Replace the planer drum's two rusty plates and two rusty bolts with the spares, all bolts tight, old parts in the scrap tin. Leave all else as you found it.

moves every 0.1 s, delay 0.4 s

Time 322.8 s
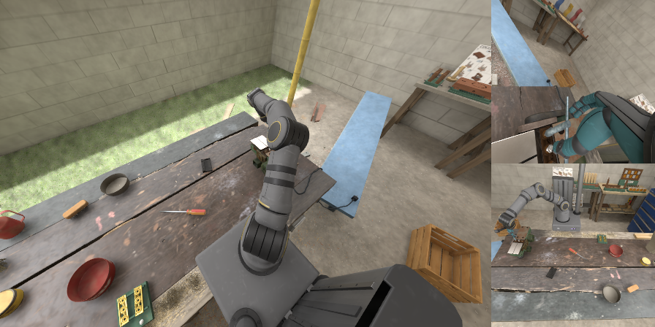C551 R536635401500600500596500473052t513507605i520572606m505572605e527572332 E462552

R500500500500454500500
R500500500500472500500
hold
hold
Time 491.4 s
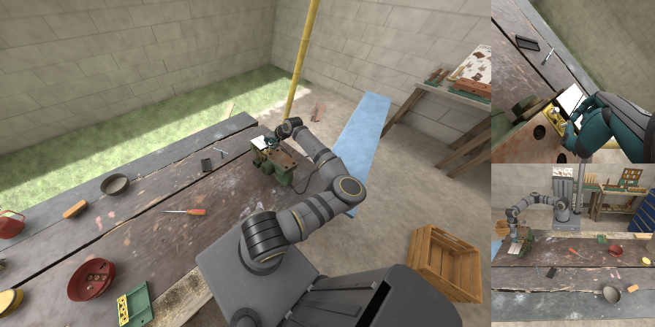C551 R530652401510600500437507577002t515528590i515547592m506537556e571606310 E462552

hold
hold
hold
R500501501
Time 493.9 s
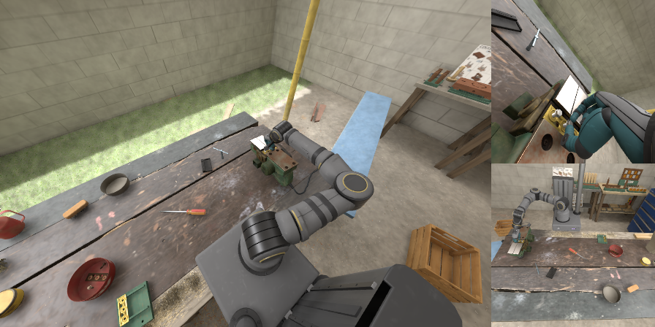C551 R530653400519598500462507592002t514527590i516547592m506537556e571598308 E462552

R499500500502527496500
R499500500502534495500e483493524
R499500500503539495500i500497499
R499500501502532496500t500501500i500499500
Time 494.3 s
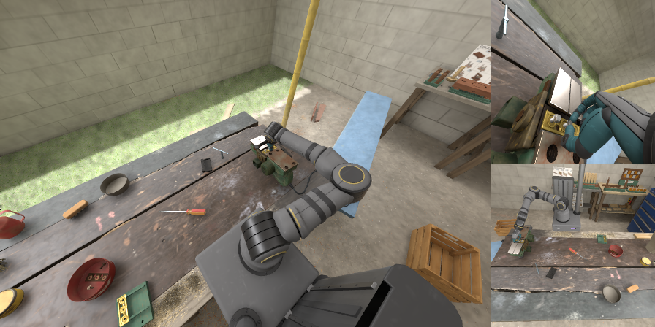C551 R531653400522598497490506599002t514527590i516547592m506537556e568593311 E462552

R499500500502521497500t500499500i500501500
R499500500t500498500i500502500
Rt500497500i500503500
Rt500497500i500503500
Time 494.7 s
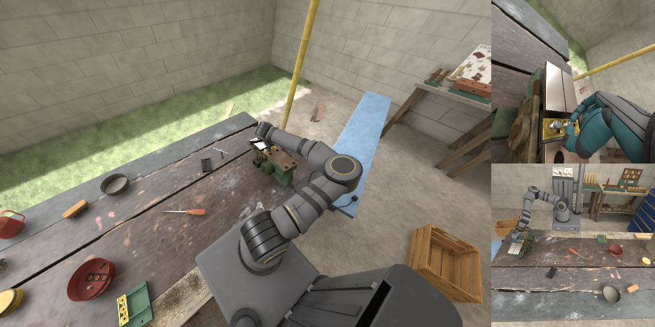C551 R531653399524597491523504597002t514527590i516547592m506537556e564591317 E462552

Rt500497500i499505500m500500502
Rt500499500m500499504
Rm500500504
Rt501501500m499500504
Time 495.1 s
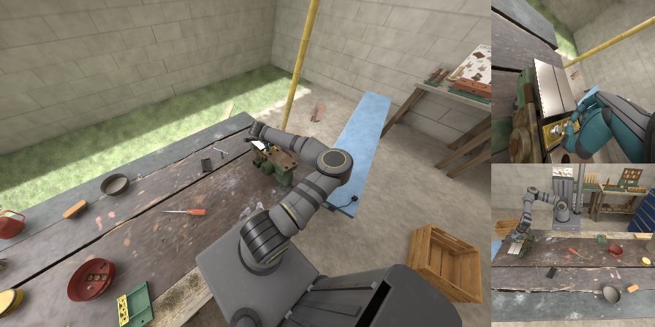C551 R531653399524596488540501592004t514526590i516549592m506537556e561590321 E462552

hold
hold
R499492501m500500501
R498484502
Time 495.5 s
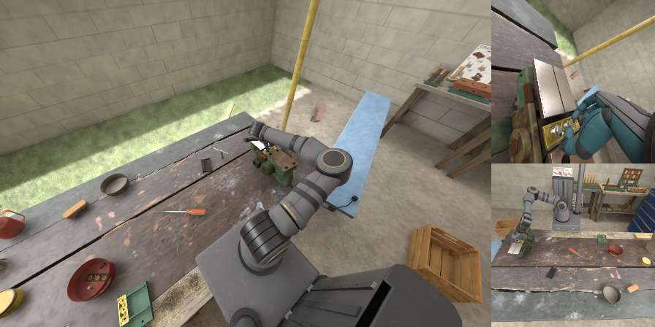C551 R531653399524596488540501591008t514524590i515554592m506537559e560590321 E462552

R498479503
R498479503
R498485502
R498491501
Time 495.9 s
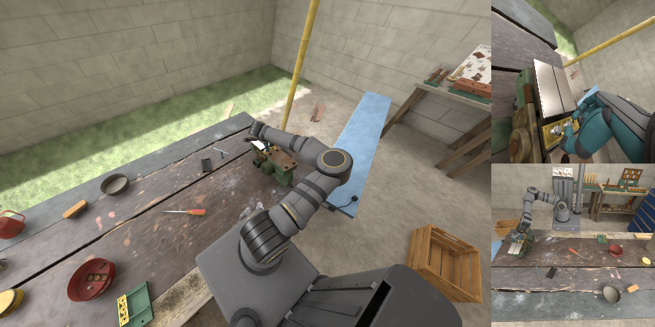C551 R531652399524596488540501591008t515525590i515554592m505537562e560590321 E462552

hold
hold
hold
hold
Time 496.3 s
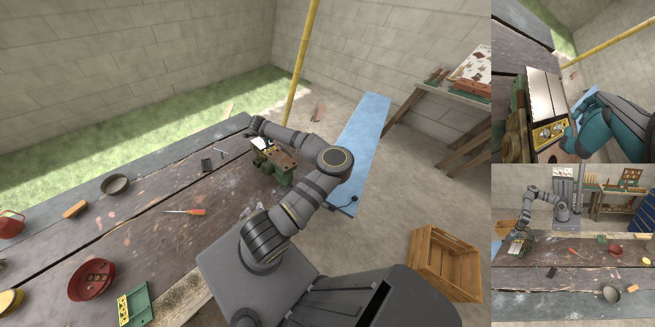C551 R530647400524596488540501591008t515525590i515554592m505537562e560587321 E462552

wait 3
R491492492500498501500e502499496
R479486484500495501500e503495493
R459483480501490502500e499493497
R440485481501486503500e493494505
R425493486501482504500e485498516
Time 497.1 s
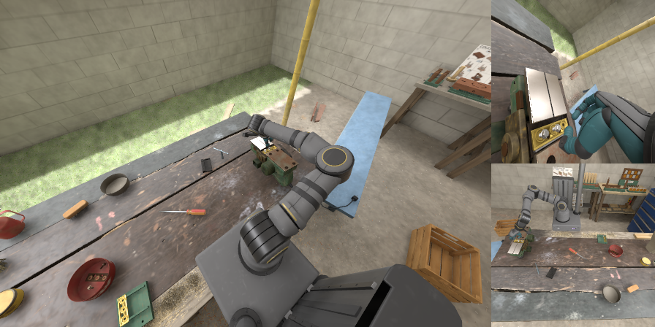C551 R530646400524596488540501591008t515525590i515554592m505537562e559587321 E462552

R417500490501480504500e478502524
R413506490500478504500e474504528
R412509487500478504500e470505530
R412510482500477504500e468506529
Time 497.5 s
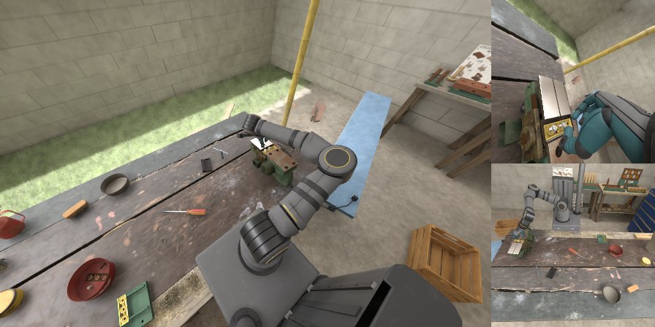C551 R521642395523597491533501594008t515525590i515554592m505537562e559585320 E462552

R413510477500477504500e465506528
R414510472500477503500e464506526
R416510467500477503500e461506524
R418510462500477503500e460506522
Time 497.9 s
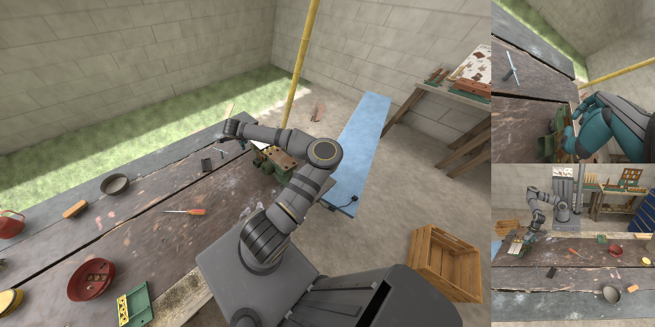C551 R496642392521598496512501599008t515525590i515554592m505537562e552586327 E462552

R421510458500477503500e458506519
R424510453499477503500e457506517
R427510449499477502500e456506515
R430510444499477502500e456507513
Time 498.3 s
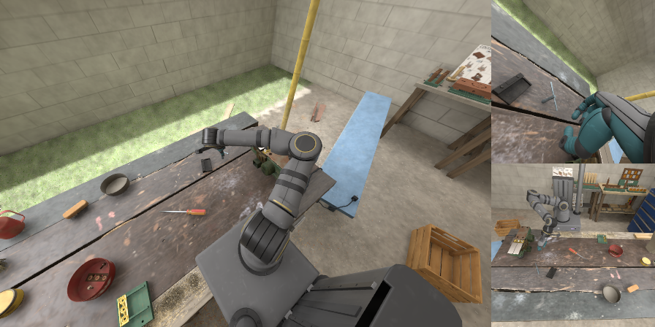C551 R470646384519598501488501599008t515525590i515554592m505537562e541588336 E462552

R434510440499477502500e454507510
R437510436499477502500e453507507
R441510433499477502500e452506504
R446510429499477502500e452506501
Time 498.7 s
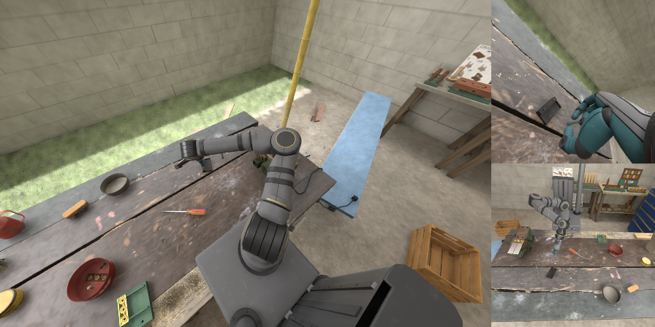C551 R446648371516599505465501594008t515525590i515554592m505537562e528589341 E462552

R450510426499477502500e452507499
R455510423498477502500e453507496
R459509421498477502500e452508493
R464509419498477502500e453508490
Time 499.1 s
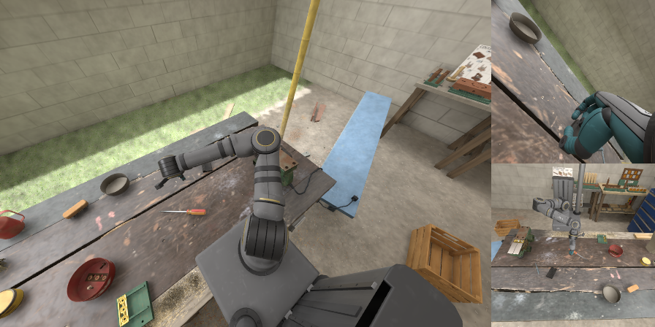C551 R427652352513599507444501583008t515525590i515554592m505537562e514591344 E462552

R469509416498477501500e452509487
R474510414498477501500e454508485
R479510413498477501500e455508482
R484510413498477502500e457508480
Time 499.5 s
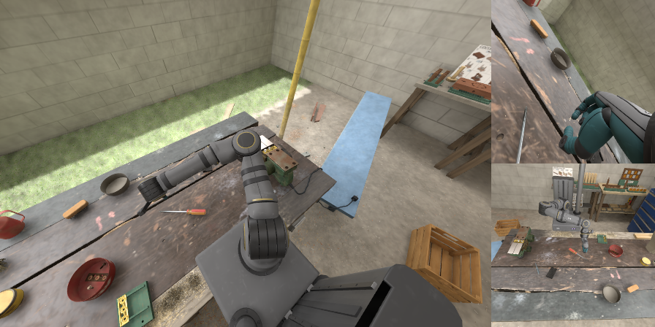C551 R412655329509599509426501567008t515525590i515554592m505537562e499593343 E462552

R490509412497477502500e458510477
R495509411497477501500e460510476
R501509411497477501500
R506510411497477501500
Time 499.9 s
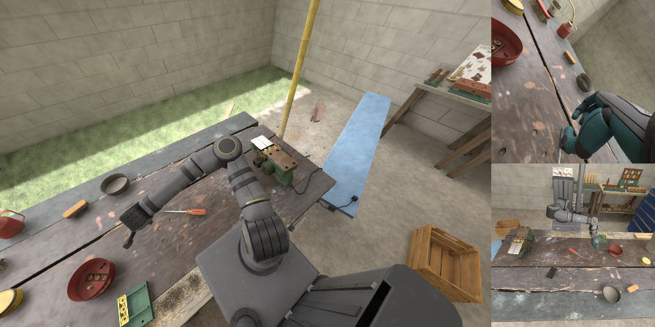C551 R403658304506599509412501547008t515525590i515554592m505537562e485595338 E462552

R511510412496477501500e465509468
R517512413496477501500e467512467
R521516416495478500500e470516468
R519524422495480500500e471519465
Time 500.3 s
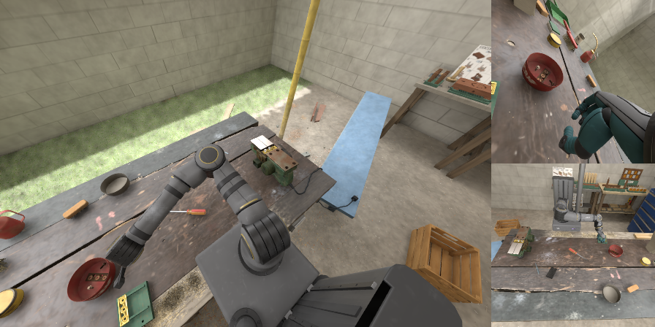C551 R401661277503600508403501525008t515525590i515554592m505537562e472598331 E462552

R515533431495482500500e474523465
R508534444496486500500
R502529458497490500500
R499519474
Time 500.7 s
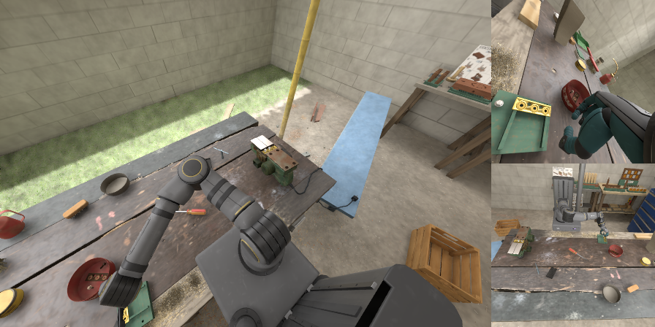C551 R405664250501600505400500502008t515525590i515554592m505537562e462601321 E462552

hold
hold
hold
hold
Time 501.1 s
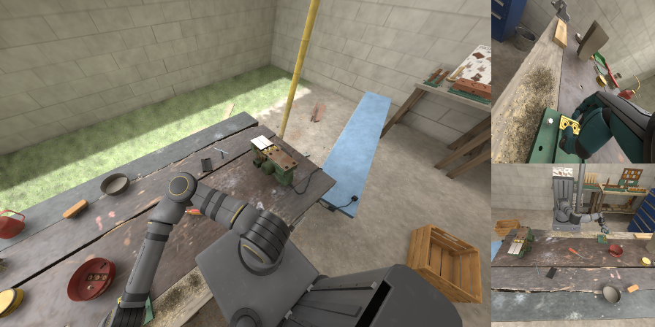C551 R408674231501600501401501485008t515525590i515554592m505537562e455607311 E462552

hold
hold
hold
hold
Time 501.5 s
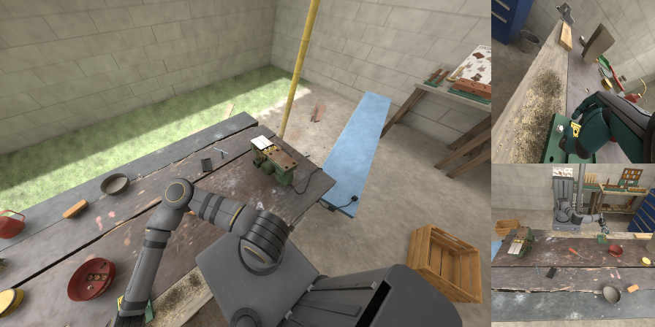C551 R408677228501600500401501483008t515525590i515554592m505537562e453609308 E462552

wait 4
R501500501500504500500
R501501501500509500500
R501503501500515501500
R500504501500519501500
R500505501500522501500
R500505501500523500500e493510481
R500505501500524500500e494512482
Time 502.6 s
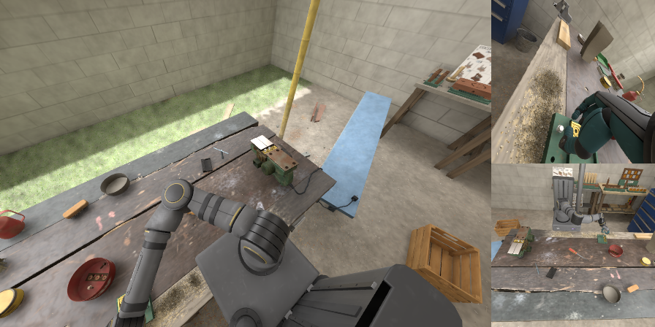C551 R408677228501600500401501488008t515525590i515554592m505537562e453609308 E462552

R501505501500523500500
R501504501500520500500
R501505501500516500500
R501509501
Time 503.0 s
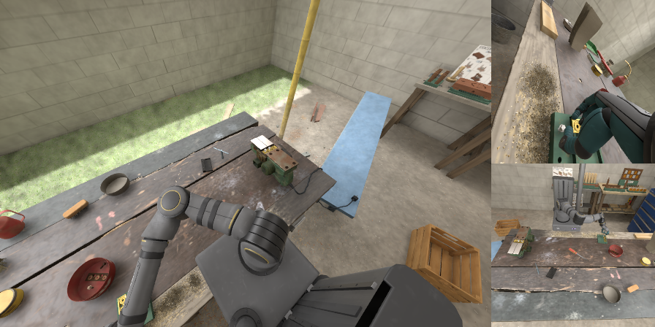C551 R408678228500600500400500510008t515525590i515554592m505537562e451611303 E462552

R501512501
R500511501
R500507501500501500500
hold
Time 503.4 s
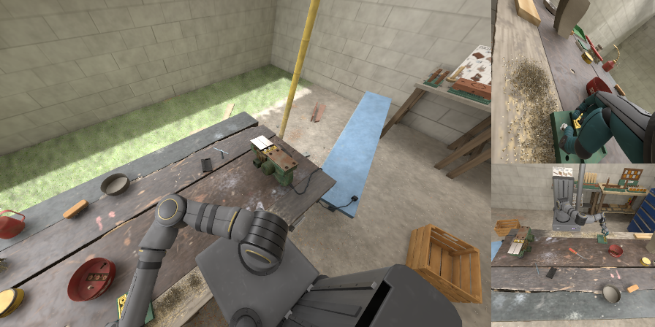C551 R408681228500600500405501530008t515525590i515554592m505537562e450614298 E462552

hold
hold
R501494500500497500500i500501500
R501488500500492500500
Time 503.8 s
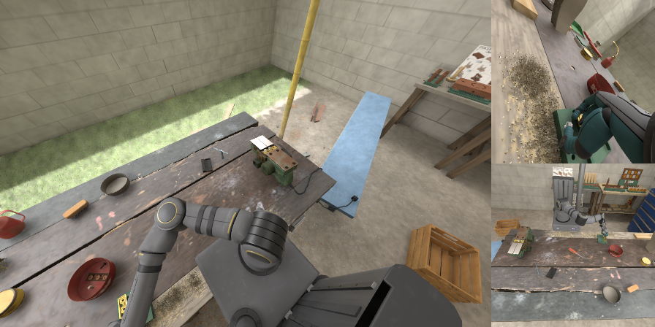C551 R408683228500600500406500533008t515525590i515554592m505537562e449616296 E462552

R501487500500484500500
R501490501500476500500e506491522
R500494501500470500500e508492526
R500498500500466500500e509493526
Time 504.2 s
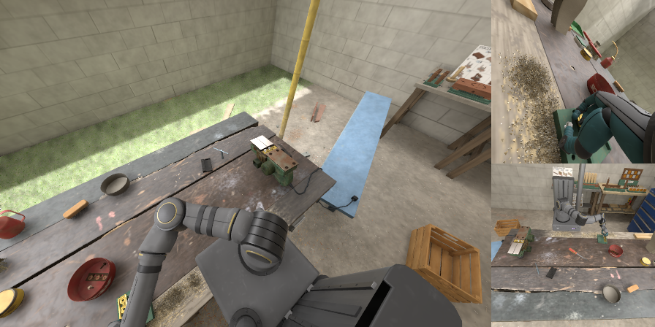C551 R408683228500600500405500532008t515525590i515554591m505537562e449616296 E462552

R500498500499465500500
R500499500499465500500
R501499500499465500500
R501499500500465500500
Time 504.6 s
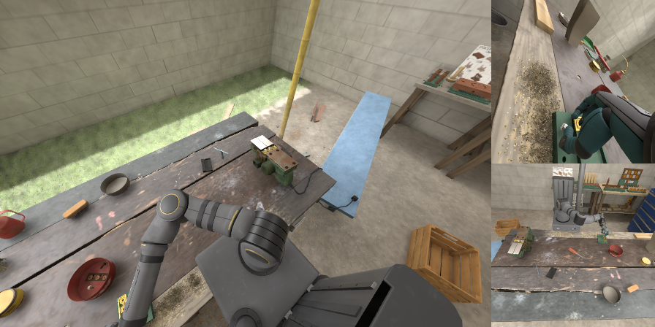C551 R408680228500600500400500509008t515525590i515555591m505537562e451612301 E462552

R501499500500465500500e509494517
R500500501499467500500
R500500501499472500500
R500502500499478500500
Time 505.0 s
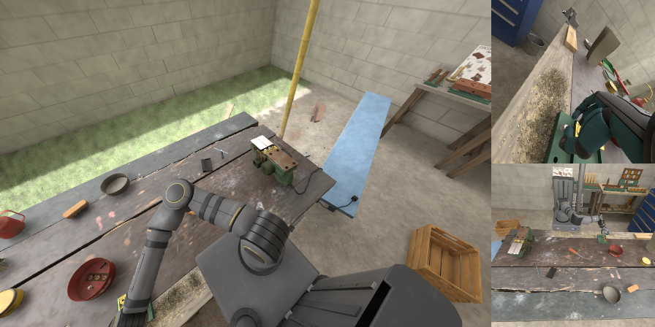C551 R408680227500600500404500472008t515525590i515555591m505537562e453610309 E462552

R500507500499486500500
R500512501
R501511501
R501507501500499500500
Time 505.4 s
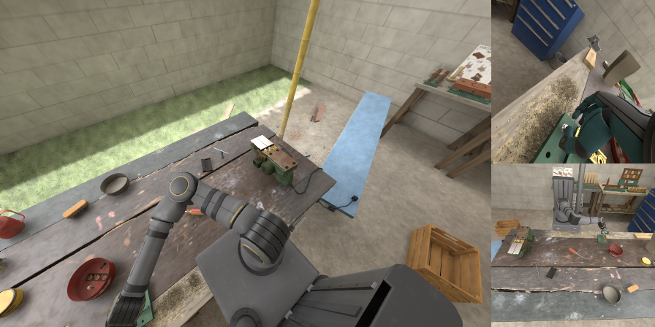C551 R408680227500600500418500442008t515525590i515555591m505537562e456607313 E462552

hold
hold
hold
hold
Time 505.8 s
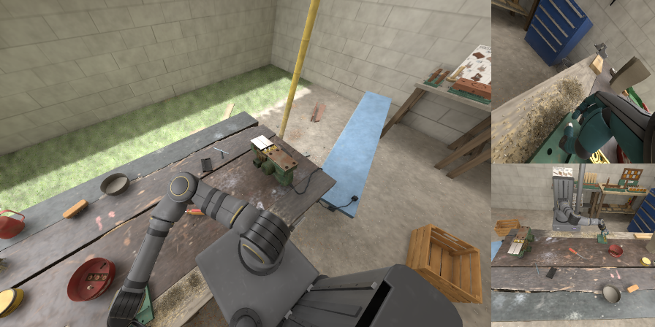C551 R408683227500600500424500435008t515525590i515555591m505537562e456608314 E462552

R501500502t500502500i500497500
Rt500504500i501495500
Rt500504500
R501499501i501495500
Ri500495500
Rt500496500i500495500
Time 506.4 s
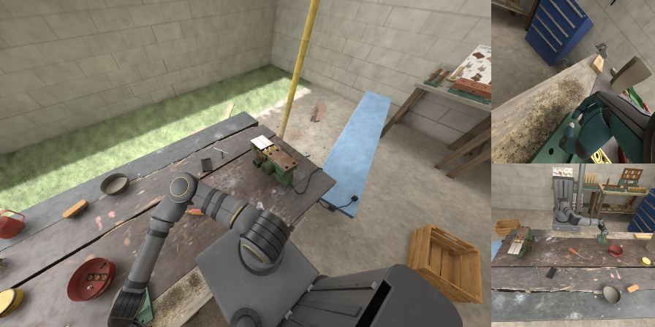C551 R408684227500600500424500435008t515525590i515554591m505537562e456608313 E462552

Rt500499499i500499499
Rt500501498m500500498
Rt500504499i500498499m500500497
R501499501i500497499
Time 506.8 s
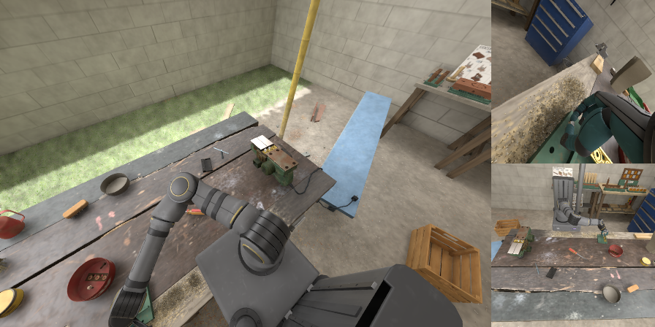C551 R408684227500600500424500435002t515528590i516549592m505537562e456608314 E462552

Rt500501500i500497499m500500497
Rt500502500
hold
hold
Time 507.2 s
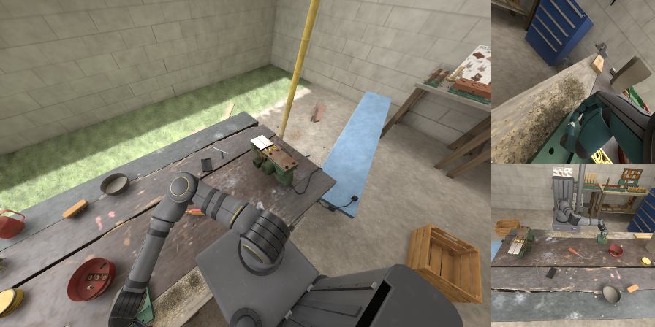C551 R408684227500600500424500435002t515528590i516548591m505537560e456608314 E462552

R501488501
R501477503
R502467509
R504463518499501499500
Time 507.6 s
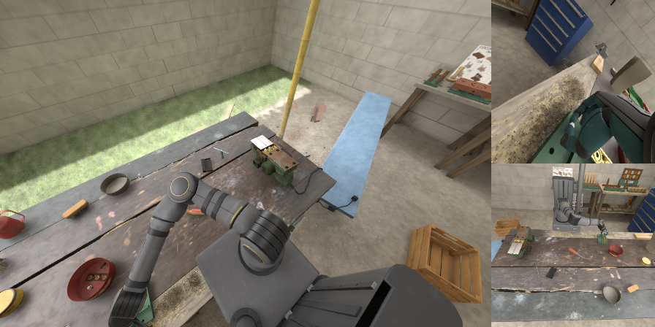C551 R408684227500600500424500435002t515527590i515547591m505537558e456608314 E462552

R503464528498502498500
R501467535498503497500
R496470540497504496500e525485527
R491474543497505496500t500503499m500500499e524489524
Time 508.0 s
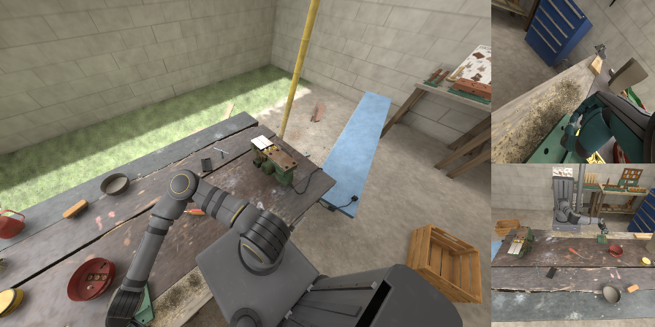C551 R408679228500600500424500435002t515528591i515547591m505537558e457605315 E462552

R488480546497506496500e524495524
R486486549497507496500e523499522
R487490550497508497500e523501521
R488492551497509497500e524501520
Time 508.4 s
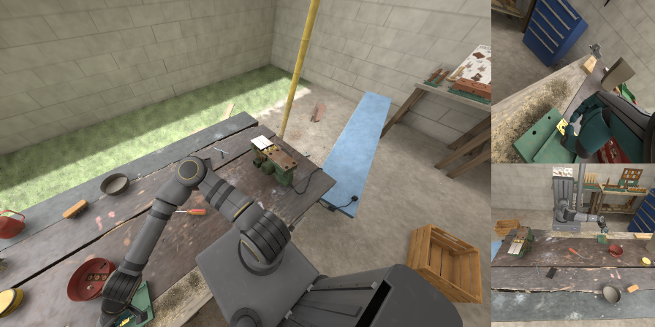C551 R408669237502600498422501437002t515528591i515547591m505537558e463598322 E462552

R490493552498509497500e524502519
R491494552498509497500e524503518
R493494552498509498500e524505517
R495494553498510498500
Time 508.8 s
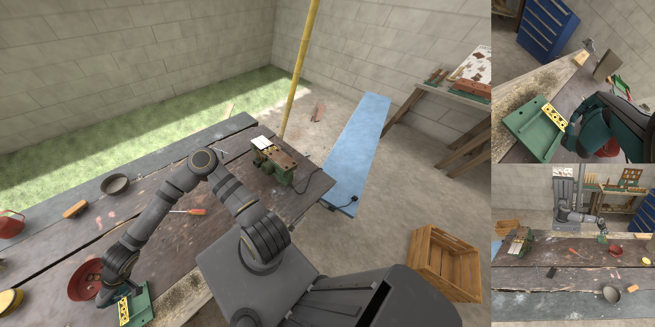C551 R405664250506600494418502443001t514528591i515547591m505537557e470597329 E462552

R498494553498510498500
R500494553498510498500
R501494552498510498500
R502494552499510499500
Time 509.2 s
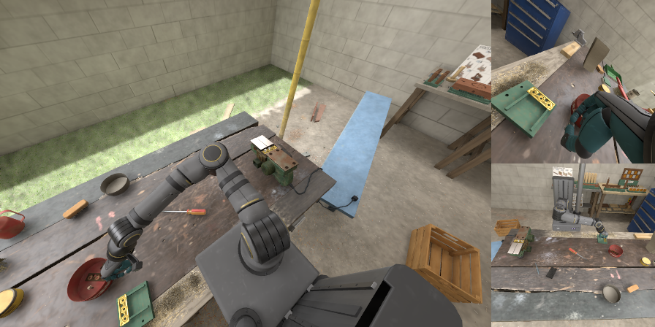C551 R401662266509599491413503450001t514528591i515547591m505537557e477598335 E462552

R504494552499511499500e527502511
R506494552499511499500e529504511
R509494552498511499500
R510494552498511499500
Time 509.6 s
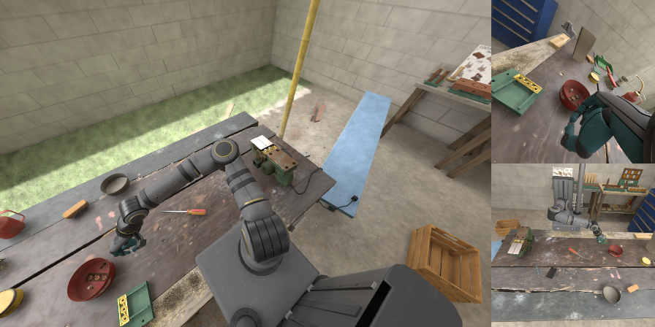C551 R400660281509599488409504460001t514528591i515547591m505537557e485598339 E462552

R512494552498511499500
R513494551498511499500
R515494550499511499500
R517494550499511499500e528503504
